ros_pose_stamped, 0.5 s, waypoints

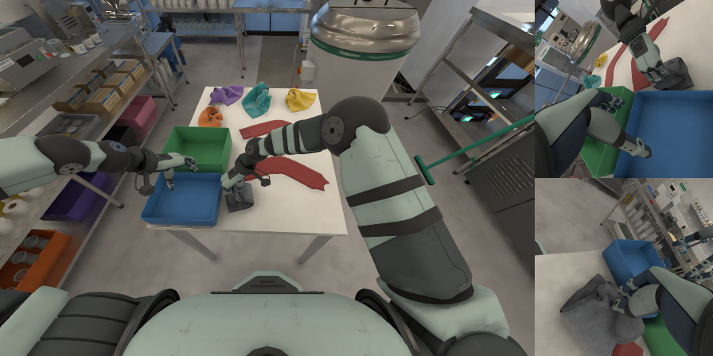R 437 118 854, 0 0 -100, -32 95 0, 3, tips 13 28 105, 17 43 106, 3 43 105, -11 40 103. L 437 264 947, -1 1 -100, -79 61 1, 80, tips 12 7 104, 17 -86 105, 3 -86 105, -11 -86 103. Base. Head 0 56. Camera 125 3 1412, 56 0 -83, 0 -100 0
right_pose: {position: {x: 0.4366, y: 0.1176, z: 0.8540}, orientation: {x: -0.160, y: 0.987, z: -0.002, w: 0.000}}
right_gripper: {position: 0.0027}
right_thumb: {thumb_x: 0.0127, thumb_y: 0.0278, thumb_z: 0.1052}
right_index: {index_x: 0.0174, index_y: 0.0434, index_z: 0.1056}
right_middle: {middle_x: 0.0030, middle_y: 0.0427, middle_z: 0.1049}
right_ring: {ring_x: -0.0112, ring_y: 0.0401, ring_z: 0.1029}
left_pose: {position: {x: 0.4370, y: 0.2641, z: 0.9474}, orientation: {x: 0.440, y: -0.898, z: -0.004, w: 0.002}}
left_gripper: {position: 0.0801}
left_thumb: {thumb_x: 0.0123, thumb_y: 0.0070, thumb_z: 0.1043}
left_index: {index_x: 0.0175, index_y: -0.0857, index_z: 0.1054}
left_middle: {middle_x: 0.0034, middle_y: -0.0858, middle_z: 0.1051}
left_ring: {ring_x: -0.0109, ring_y: -0.0864, ring_z: 0.1026}
base: {forward: 0.0000, left: 0.0000, turn_left: 0.000}
head: {pan: 0.000, tilt: 0.978}

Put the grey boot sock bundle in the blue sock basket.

right_pose: {position: {x: 0.4347, y: 0.1233, z: 0.8525}, orientation: {x: -0.160, y: 0.987, z: -0.002, w: 0.000}}
right_gripper: {position: 0.0003}
right_thumb: {thumb_x: 0.0127, thumb_y: 0.0298, thumb_z: 0.1032}
right_index: {index_x: 0.0175, index_y: 0.0536, index_z: 0.1057}
right_middle: {middle_x: 0.0030, middle_y: 0.0527, middle_z: 0.1049}
right_ring: {ring_x: -0.0111, ring_y: 0.0512, ring_z: 0.1029}
left_pose: {position: {x: 0.4370, y: 0.2638, z: 0.9475}, orientation: {x: 0.440, y: -0.898, z: -0.004, w: 0.002}}
left_gripper: {position: 0.0802}
left_thumb: {thumb_x: 0.0125, thumb_y: 0.0068, thumb_z: 0.1044}
left_index: {index_x: 0.0174, index_y: -0.0852, index_z: 0.1048}
left_middle: {middle_x: 0.0034, middle_y: -0.0852, middle_z: 0.1051}
left_ring: {ring_x: -0.0108, ring_y: -0.0865, ring_z: 0.1026}
base: {forward: -0.0001, left: -0.0002, turn_left: 0.000}
